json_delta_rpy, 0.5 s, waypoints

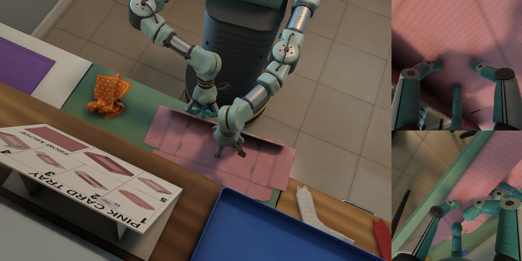R 576 -38 40, 36 10 -93, 93 7 37, 11, tips 0 -2 147, 17 10 108, -16 10 108. L 664 68 18, 2 0 -100, 98 -19 2, 63, tips 0 39 147, 35 -21 146, -34 -19 146. Base. Camera 1122 55 1191, -38 -8 -92, -28 96 3

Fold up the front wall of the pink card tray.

{"right": {"position": {"x": 21.2, "y": -7.0, "z": -3.0}, "rotation": {"roll": -0.3, "pitch": 0.4, "yaw": 0.0}, "thumb": {"thumb_x": 0.0, "thumb_y": 0.7, "thumb_z": -0.5}, "index": {"index_x": 0.1, "index_y": 0.1, "index_z": -0.1}, "middle": {"middle_x": -0.1, "middle_y": 0.1, "middle_z": -0.1}}, "left": {"position": {"x": 0.5, "y": -0.7, "z": -14.6}, "rotation": {"roll": -0.3, "pitch": -0.2, "yaw": -0.3}, "grip": 0.42, "thumb": {"thumb_x": 0.0, "thumb_y": 0.3, "thumb_z": 0.2}, "index": {"index_x": -7.0, "index_y": 3.0, "index_z": 1.0}, "middle": {"middle_x": 2.0, "middle_y": -6.0, "middle_z": 2.0}}, "base": {"forward": 0.2, "left": 0.0, "turn_left": 0.0}}
